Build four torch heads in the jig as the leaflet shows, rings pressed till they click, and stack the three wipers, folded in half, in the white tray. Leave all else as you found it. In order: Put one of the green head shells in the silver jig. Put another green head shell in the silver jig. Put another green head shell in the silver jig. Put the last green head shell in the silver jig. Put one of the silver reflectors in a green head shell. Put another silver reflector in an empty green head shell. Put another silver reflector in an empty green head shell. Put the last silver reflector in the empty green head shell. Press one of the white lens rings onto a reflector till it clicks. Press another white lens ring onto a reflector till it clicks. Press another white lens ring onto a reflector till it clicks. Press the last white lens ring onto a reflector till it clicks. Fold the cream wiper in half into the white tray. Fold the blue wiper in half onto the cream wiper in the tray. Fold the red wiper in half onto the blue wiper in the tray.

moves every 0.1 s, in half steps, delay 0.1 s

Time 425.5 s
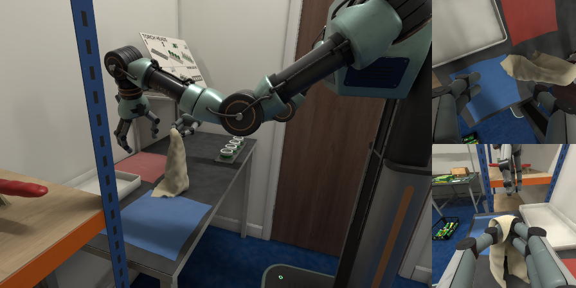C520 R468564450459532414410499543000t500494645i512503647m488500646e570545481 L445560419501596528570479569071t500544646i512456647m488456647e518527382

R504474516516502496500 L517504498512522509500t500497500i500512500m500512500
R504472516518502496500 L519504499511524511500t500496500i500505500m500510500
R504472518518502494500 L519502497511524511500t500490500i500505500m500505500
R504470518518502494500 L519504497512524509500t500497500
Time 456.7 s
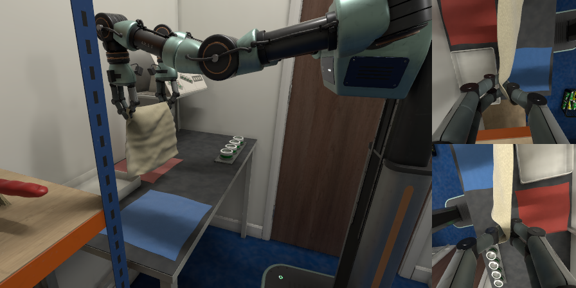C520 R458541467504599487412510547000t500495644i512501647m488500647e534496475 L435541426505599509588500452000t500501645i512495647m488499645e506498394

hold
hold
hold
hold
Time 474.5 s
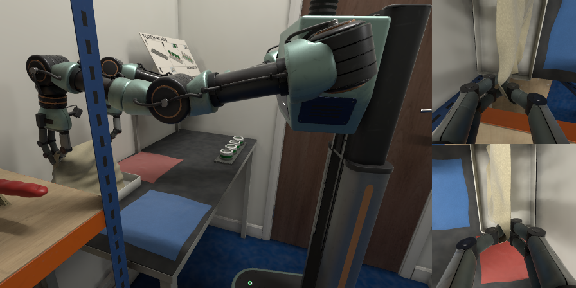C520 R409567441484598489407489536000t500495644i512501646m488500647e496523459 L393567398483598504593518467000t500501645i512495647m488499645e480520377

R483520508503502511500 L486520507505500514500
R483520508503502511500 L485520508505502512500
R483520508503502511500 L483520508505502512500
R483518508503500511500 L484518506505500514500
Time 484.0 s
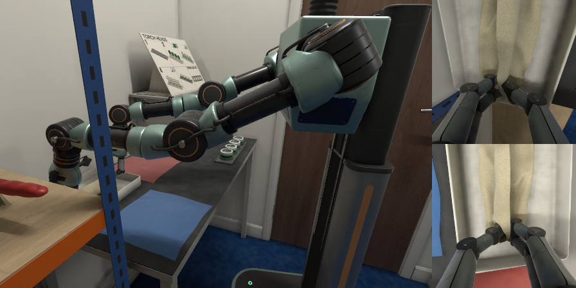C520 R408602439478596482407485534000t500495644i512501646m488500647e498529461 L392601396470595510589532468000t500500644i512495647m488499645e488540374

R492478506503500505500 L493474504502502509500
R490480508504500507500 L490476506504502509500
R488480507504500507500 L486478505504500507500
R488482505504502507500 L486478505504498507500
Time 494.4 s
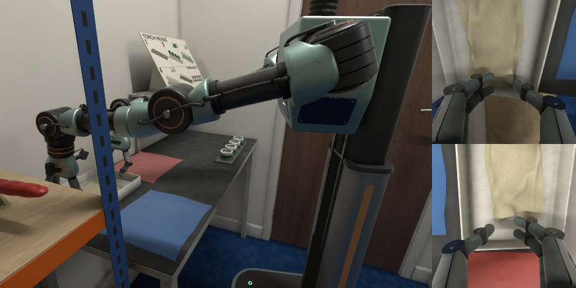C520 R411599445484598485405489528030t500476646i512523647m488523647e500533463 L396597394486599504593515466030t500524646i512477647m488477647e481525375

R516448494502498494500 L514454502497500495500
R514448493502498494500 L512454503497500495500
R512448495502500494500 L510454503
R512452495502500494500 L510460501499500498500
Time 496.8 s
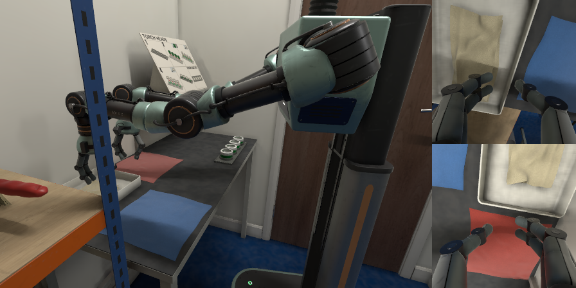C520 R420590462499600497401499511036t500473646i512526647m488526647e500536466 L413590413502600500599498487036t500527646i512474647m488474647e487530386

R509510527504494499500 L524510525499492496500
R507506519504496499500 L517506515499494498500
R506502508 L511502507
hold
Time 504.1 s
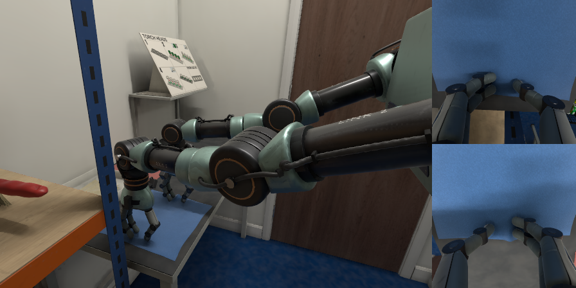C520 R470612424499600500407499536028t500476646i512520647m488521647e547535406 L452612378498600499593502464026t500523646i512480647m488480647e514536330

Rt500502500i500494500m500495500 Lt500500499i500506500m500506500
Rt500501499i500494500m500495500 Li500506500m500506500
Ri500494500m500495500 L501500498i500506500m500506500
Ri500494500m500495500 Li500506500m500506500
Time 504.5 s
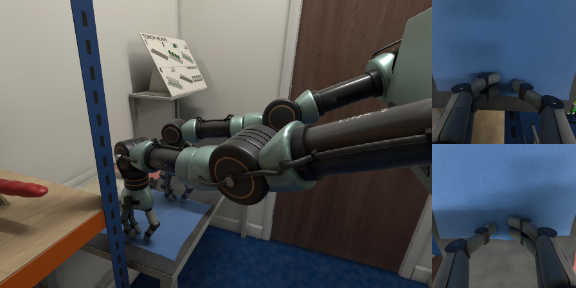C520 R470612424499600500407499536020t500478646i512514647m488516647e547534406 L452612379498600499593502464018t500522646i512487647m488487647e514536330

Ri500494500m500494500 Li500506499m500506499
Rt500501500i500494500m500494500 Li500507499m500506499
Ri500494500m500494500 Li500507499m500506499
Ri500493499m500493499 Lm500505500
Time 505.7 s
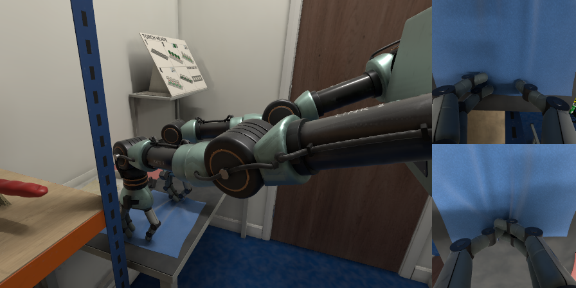C520 R470612424498600500407498536000t500492641i512493642m488499643e547535405 L452612379499600498593500464041t500528645i512466644m488474646e512532331

L505494495t500488497i500504500m500511498
Rt500518490 Lt500499500i500502500m500500501
Li500504500m500497500
Rt500519490 Lm500494501
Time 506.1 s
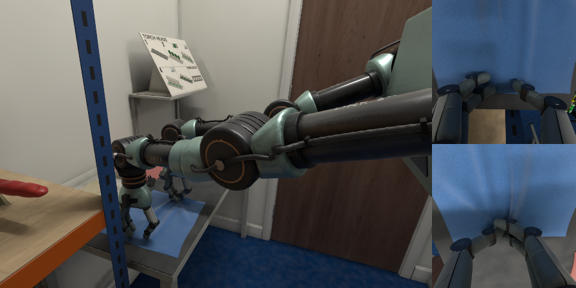C520 R470612424498600500407498536000t500492641i512493642m488497643e547535405 L452611379500600498593499464030t500522644i512471646m488479646e511531331

hold
Ri500486491
Rt500519489m500485491
Rm500484491
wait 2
R504494499
R504490501
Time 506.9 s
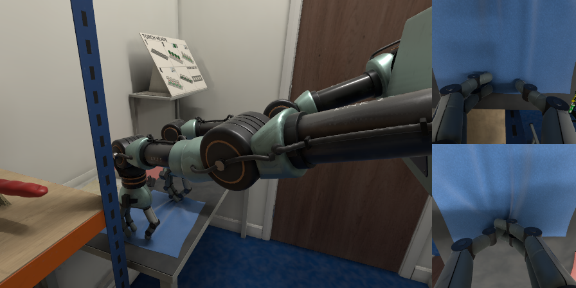C520 R470612424498600500407498536000t500493642i512493642m488497643e547535406 L452611379500600498593499464037t500528645i512473646m488473647e511531331

R502484501501500498500
R502478499
R501478498
R504488499
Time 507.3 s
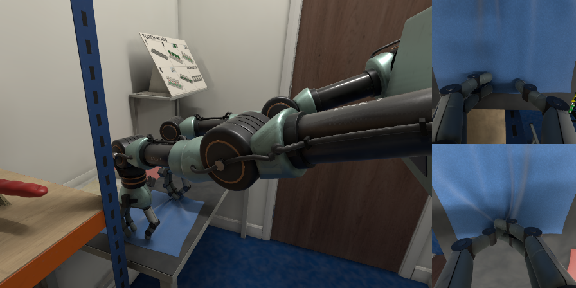C520 R469609424499600501407499536000t500493642i512493642m488496643e546533406 L452611379500600498593499464037t500528645i512473646m488473647e511531331

R502490499498500499500
hold
hold
hold
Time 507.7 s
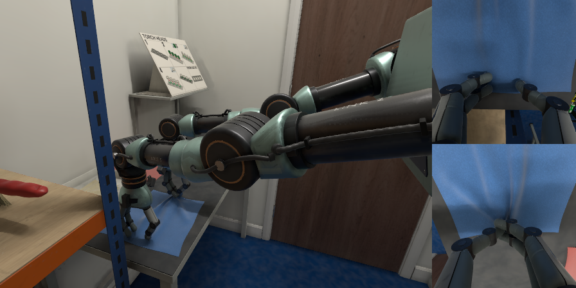C520 R469608424500600500407500536000t500493642i512493642m488496643e545531406 L452611379500600498593499464037t500528645i512473646m488473647e511531331

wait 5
Rt500516491i500490494m500489493
Rt500500499i500509501m500507500
Rt500481503i500531504m500528503
Rt500474504i500536504m500535504
Rt500472504m500534503
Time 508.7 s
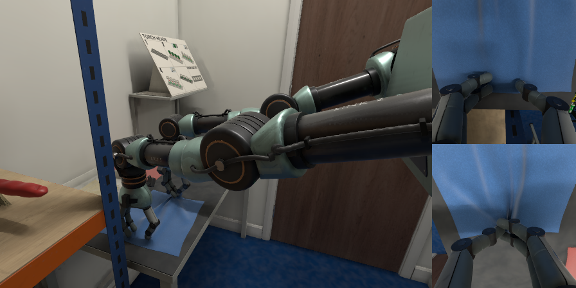C520 R469608424500600500407500536000t500492641i512500643m488501643e545531406 L452611379500600498593499464037t500528645i512473646m488473647e511531331

Rt500486502i500518501m500518501
Rm500506500
hold
R504494499t500501500
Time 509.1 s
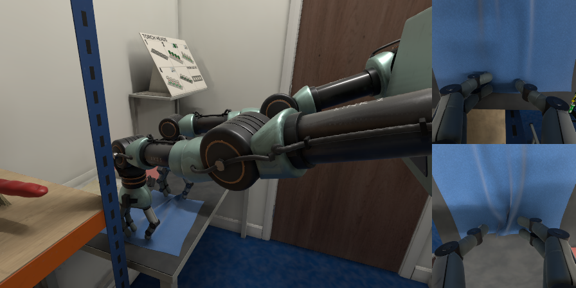C520 R469608424500600500407500536048t500466646i512531647m488532647e545531406 L452611379500600498593499464037t500528645i512473646m488473647e511531331

hold
R504494501
R502494499
R502492499
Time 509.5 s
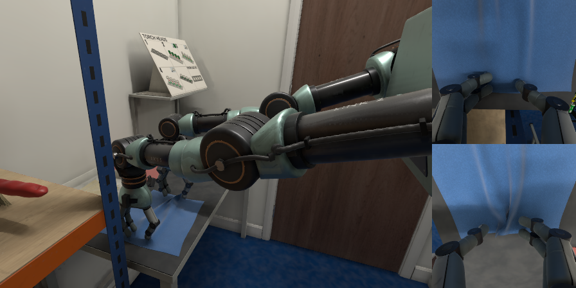C520 R469608425500600500407500536048t500467646i512532647m488532647e545530407 L452611379500600498593499464037t500528645i512473646m488473647e511531331

R504494499
R504494499
hold
hold
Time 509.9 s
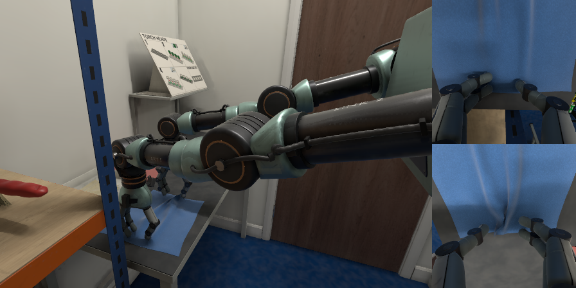C520 R468607425500600500407500536048t500467646i512532647m488532647e543525408 L452611379500600498593499464037t500528645i512473646m488473647e511531331

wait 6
Le497498503
Re493486504
R504494499e498498501 Le500504500
Re505524495 L505494497
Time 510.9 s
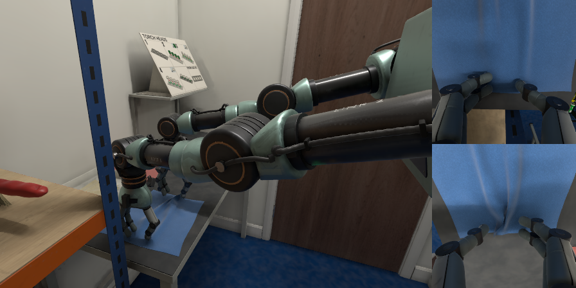C520 R468607425500600500407500536048t500467646i512532647m488532647e542524408 L452611379500600498593499464037t500528645i512473646m488473647e512531331

hold
Re505520497
hold
Re505514497
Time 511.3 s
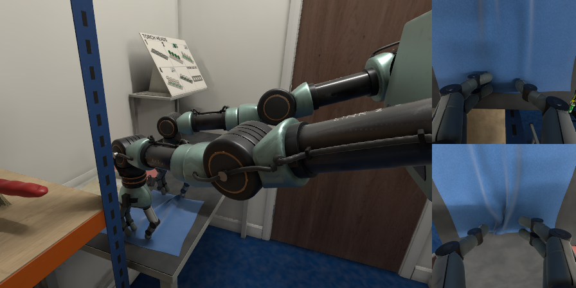C520 R468607425500600500407500536048t500467646i512532647m488532647e544529407 L452611379500600498593499464037t500528645i512473646m488473647e513535331

hold
Re502512499 Le498504501
hold
R507498498e501510498 Le498504501
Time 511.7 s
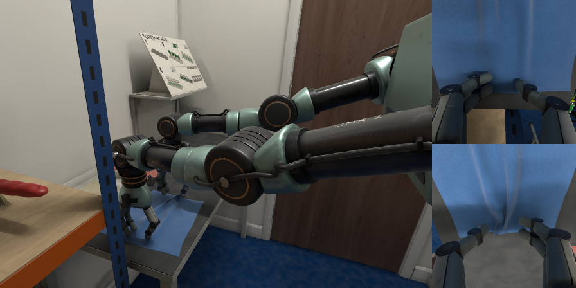C520 R468607425500600500407500536048t500467646i512532647m488532647e544533407 L452611379500600498593499464037t500528645i512473646m488473647e513537331

Re500508500 L505496497
hold
Re498504499 Le496502501
hold
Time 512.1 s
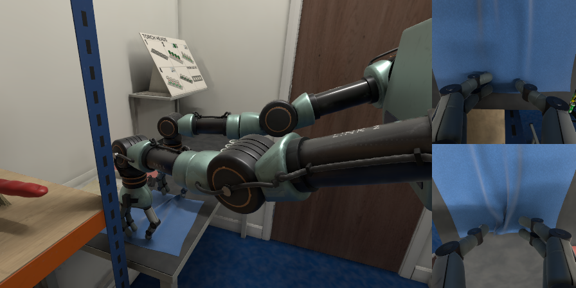C520 R468607425500600500407500536048t500467646i512532647m488532647e545536406 L452611379500600498593499464037t500528645i512473646m488473647e514540331

Re498506499 Le498502501
hold
Re498504499 Le496504501
hold
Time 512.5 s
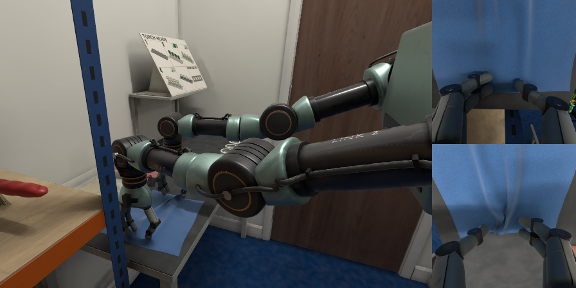C520 R468607425500600500407500536048t500467646i512532647m488532647e545538406 L452611379500600498593499464037t500528645i512473646m488473647e514542331

hold
Re498502501 Le498500501
hold
hold
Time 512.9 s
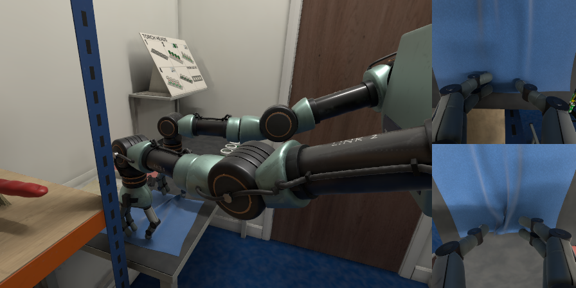C520 R468607425500600500407500536048t500467646i512532647m488532647e546539406 L452611379500600498593499464037t500528645i512473646m488473647e515543331

hold
hold
Re498500501 Le496498501
hold
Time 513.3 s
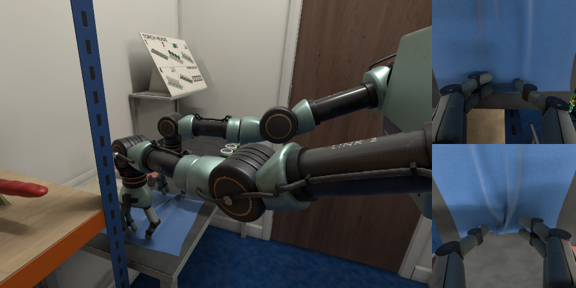C520 R468607425500600500407500536048t500467646i512532647m488532647e546540406 L452611379500600498593499464037t500528645i512473646m488473647e515544331

hold
hold
R504500499 L505496497t500505500i500495500m500495500
R504504499 Lt500507500i500494500m500494500
R502508499 L507494498m500494500
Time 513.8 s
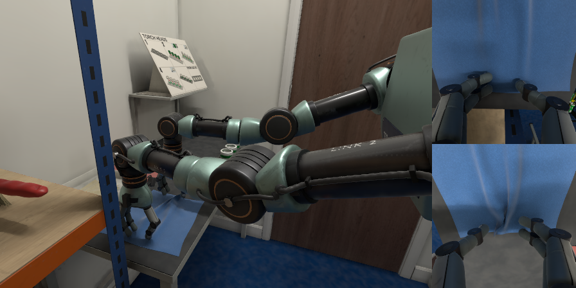C520 R468607425500600500407500536048t500467646i512532647m488532647e546541406 L452611379500600498593499464038t500528645i512473646m488473647e515545331

R503512497502500501500 L509492498502500501500
R503510497 L507492498
R505508497 L505494497
R504502499
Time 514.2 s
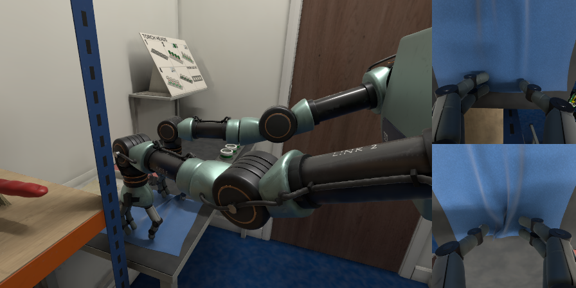C520 R468610425500600500407500536048t500467646i512532647m488532647e545539406 L453610379500600499593500464049t500534645i512468646m488467647e516547330

R506504500
R504502499
R504502499
hold
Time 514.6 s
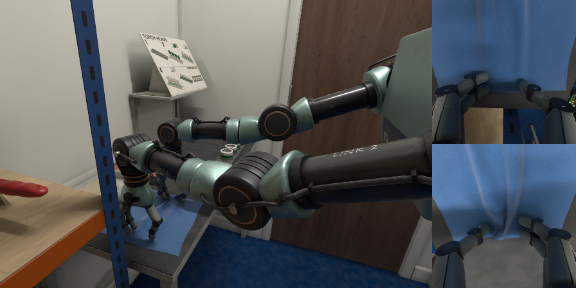C520 R468611425500600500407500536048t500467646i512532647m488532647e544538406 L453610379500600499593500464050t500534645i512467646m488467647e517547330

R505498497
hold
hold
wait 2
R509498498 L500498500
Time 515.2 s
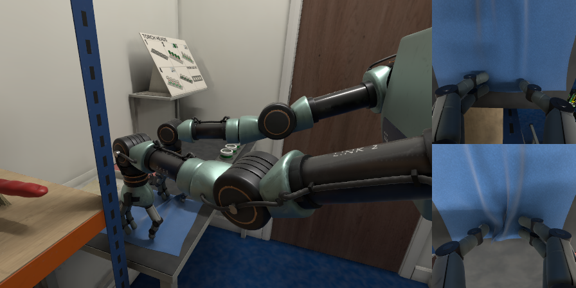C520 R468612425500600500407500536048t500467646i512532647m488532647e544537406 L453610379500600499593500464050t500534645i512467646m488467647e517547330

Rm500501500
hold
hold
Rt500492500i500509500m500509500
Rt500484500i500520499m500520499
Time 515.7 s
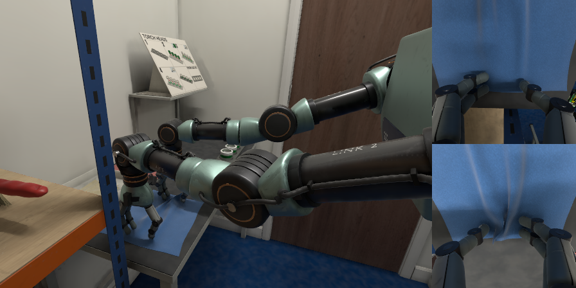C520 R468612425500600500407499536049t500467646i512532647m488533647e545539406 L453610379500600499593500464050t500534645i512467646m488467647e516546331

Rt500476500i500532498m500532498
Rt500478499i500535496m500535496
R504498499t500486499i500528495m500529495
Ri500506499m500509499
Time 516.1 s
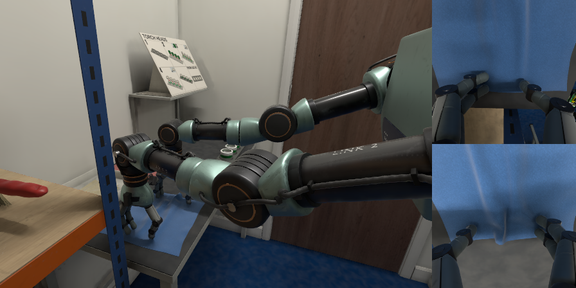C520 R468612425500600500407500536104t500443646i512564645m488564645e545539406 L453610379500600499593500464050t500534645i512467646m488467647e516546331

Rt500497500i500493502m500494502
Ri500489503m500488503
hold
Ri500496501m500495501
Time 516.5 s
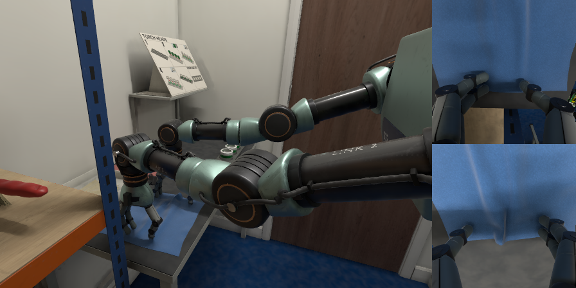C520 R468612425500600500407500536107t500439645i512563646m488563646e545539406 L453610379500600499593500464050t500534645i512467646m488467647e516546331

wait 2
Rt500501501i500496501m500495501
Rt500506501i500493501m500492501
Rt500509501i500491501m500490501
Rt500507501m500493501
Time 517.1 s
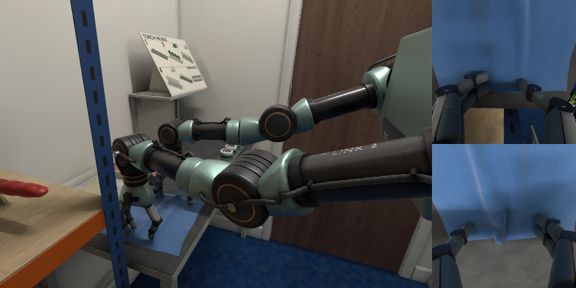C520 R468612425500600500407500536101t500439646i512558647m488558647e545539406 L453610379500600499593500464050t500534645i512467646m488467647e516546331

Rt500503500i500496500
Rm500498500
Rt500500499
hold
Ri500499500m500497500
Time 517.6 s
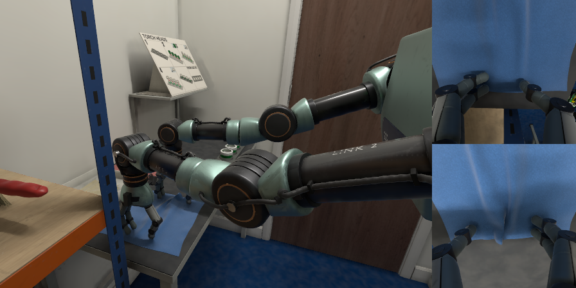C520 R468612425500600501407499536091t500445646i512552647m488553647e545539406 L453610379500600499593500464050t500534645i512467646m488467647e516546331

Rt500498500i500501500m500499500
Rt500491501i500509501m500508501
R507498496t500485501i500514501m500514501
R507500496499500502500t500485500i500517500m500517500
Ri500519498m500517498
Rt500490498
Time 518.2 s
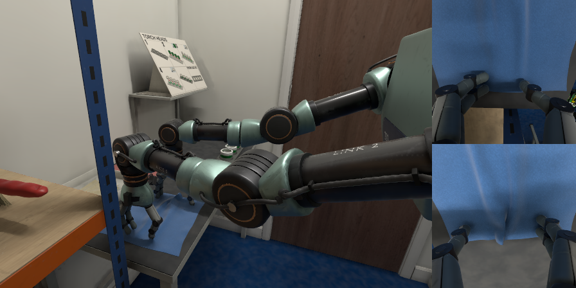C520 R468612424499600500407498536114t500433647i512564648m488565648e546541405 L453610379500600499593500464050t500534645i512467646m488467647e516546331

Rt500491497i500505499m500505499
hold
Rt500496498
hold
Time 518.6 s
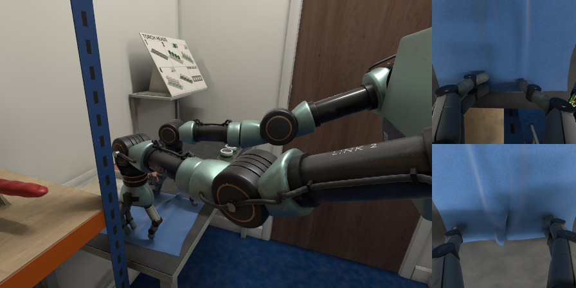C520 R468612424499600500407499536126t500424645i512575647m488575646e546541405 L453610379500600499593500464050t500534645i512467646m488467647e516546331

Rt500499499
R504496499t500502501
hold
Rt500503502
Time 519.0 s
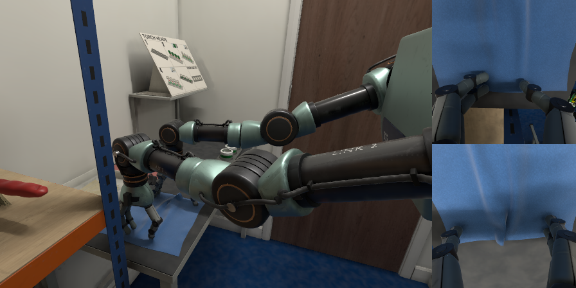C520 R468612424499600500407499536126t500422644i512574647m488575646e546542405 L453610379500600499593500464050t500534645i512467646m488467647e516546331

hold
Rm500499500
Rt500502501
Rt500502501
Rt500503501
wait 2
R502498501
hold
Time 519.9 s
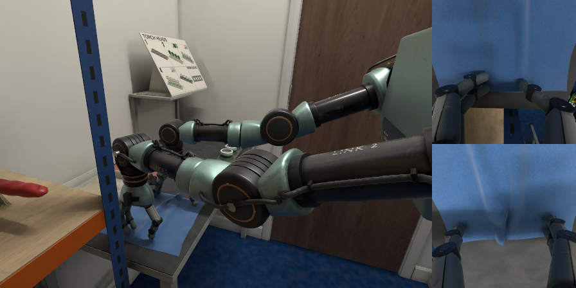C520 R468612424499600500407499536126t500425646i512574647m488574646e546542405 L453610379500600499593500464050t500534645i512467646m488467647e516546331

hold
hold
R504498499501500502500
Rt500501500
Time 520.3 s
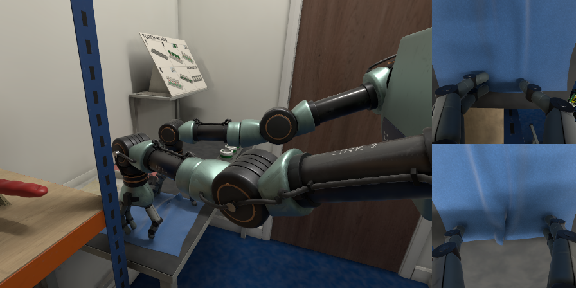C520 R468612425499600500407499536126t500425646i512574647m488574646e546541406 L453610379500600499593500464050t500534645i512467646m488467647e516546331

R506498500501500502500
hold
R504498499501500502500
R505496497501500504500
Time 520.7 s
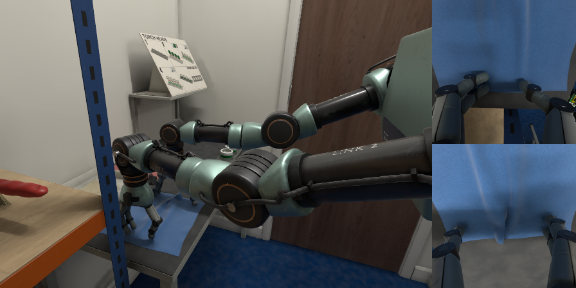C520 R468612425498600501407498536126t500426645i512574647m488574646e547543405 L453610379500600499593500464050t500534645i512467646m488467647e516546331

R509496498
R511498497
R512498495t500499500
R514500493
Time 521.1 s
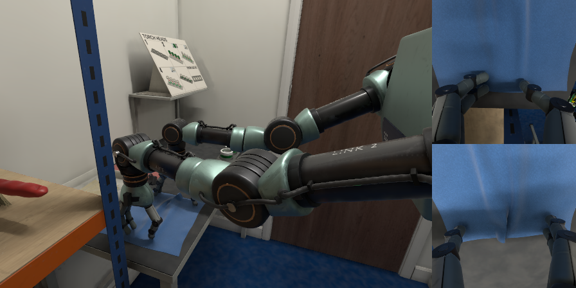C520 R469612425496600501407496536126t500427646i512574647m488574646e549547404 L453610379500600499593500464050t500534645i512467646m488467647e516546331

R514500493
R514500493502500501500t500498499
R514500493t500497499
R514500493
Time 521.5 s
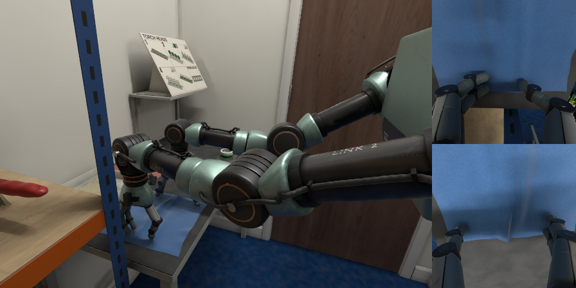C520 R472611424496600501407496536126t500427646i512574647m488574646e551551402 L453610379500600499593500464050t500534645i512467646m488467647e516546331

R514500493t500497499
R514500493
R512498495t500498499
hold
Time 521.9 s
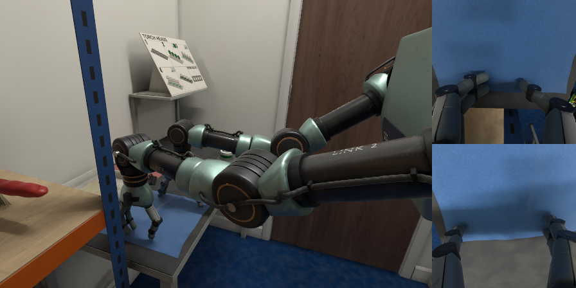C520 R474612423496600502407496536126t500425646i512574647m488574646e554555400 L453610379500600499593500464050t500534645i512467646m488467647e516546331

R505500497
R504500499
Rt500499500
hold
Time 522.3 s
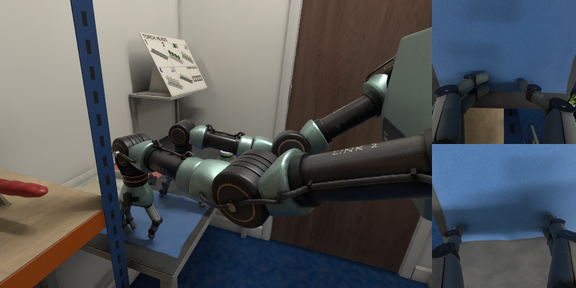C520 R475612422496600502407496536126t500424645i512574647m488574646e554556400 L453610379500600499593500464050t500534645i512467646m488467647e516546331

hold
R502496499
R502494499t500499500
R502492499
R502488501500500500500t500501500
R500488500t500502500
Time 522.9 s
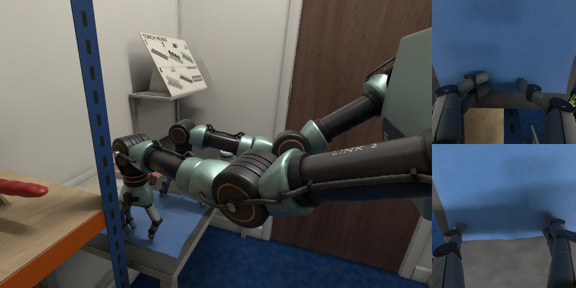C520 R475611422496600502407496536126t500423645i512574647m488574646e554556400 L453610379500600499593500464050t500534645i512467646m488467647e516546331

R500490500
hold
hold
hold
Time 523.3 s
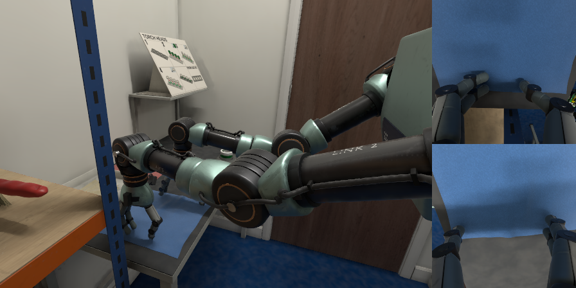C520 R475609422496600502407496536126t500425645i512574647m488574646e554555400 L453610379500600499593500464050t500534645i512467646m488467647e516546331

Rt500509500i500491500m500491500
R499498502t500512500i500488500m500487500
R495498503498498499500t500512500i500489500m500488500 L502498499
R495496503t500509500i500490500m500489500 L502498499500498500500
R495496503t500507500i500489500m500488500
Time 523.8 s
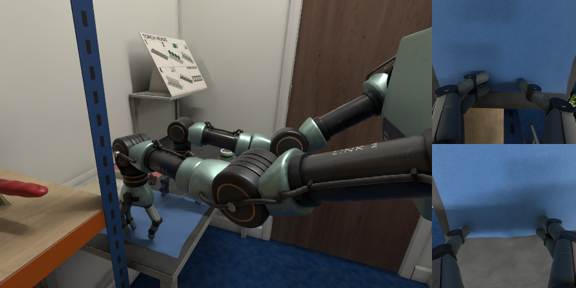C520 R474610423497600501407497536107t500437646i512562647m488561647e553554401 L453610379500600499593500464050t500534645i512467646m488467647e516546331

R495498503501500498500t500506500i500489500m500488500
R493498502t500506500i500489500m500488500 L502498499
R493496502500498500500t500506500i500489500m500488500 L502498499499498502500
R495498503500498500500t500507500i500489500m500488500
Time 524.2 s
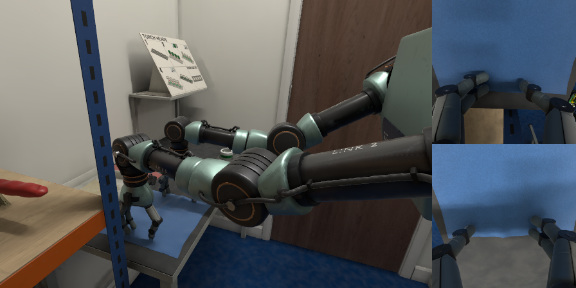C520 R472610424498600501407498535087t500445646i512550647m488547647e551551402 L453610379500600499594500465050t500534645i512467646m488467647e516546331

R495496505t500508500i500489500m500488500
R495496505t500509500i500489500m500495500 L504496501
R495496503498498499500t500509500i500495500m500495500
R496500501t500509500i500495500m500497500 L502498499502498501500
